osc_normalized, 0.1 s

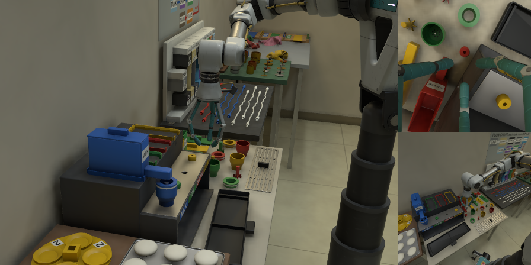R 451 -239 166, -1 0 -100, 45 89 0, 39, tips 0 -26 200, 22 13 200, -23 13 200. Base. Camera 765 1079 742, -20 -91 -37, -98 20 3

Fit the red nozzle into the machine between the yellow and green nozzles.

[0.003, -0.001, -0.137, -0.009, -0.008, -0.049, 0.55, 0.000, 0.000, 0.000, 0.000, 0.000, 0.000, 0.000, 0.000, 0.000, 0.000, 0.000, 0.000]
